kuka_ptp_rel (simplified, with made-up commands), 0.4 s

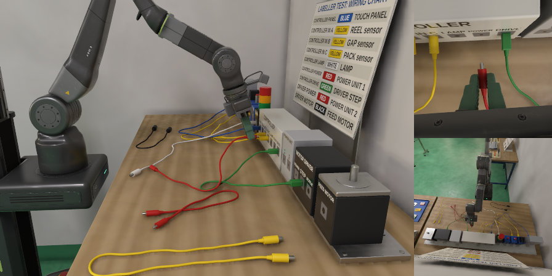R joints 3 37 82 3 42 -7, 642 -88 953, 33 1 -94, 4 -100 0, 11. Torso joints 432. Base. Camera 455 -1025 1242, 6 95 -30, 100 -7 -1

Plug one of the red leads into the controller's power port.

PTP_REL {A1 -0.49, A2 4.60, A3 -3.28, A4 -1.11, A5 -1.11, A6 3.02}
GRIP(0.1)
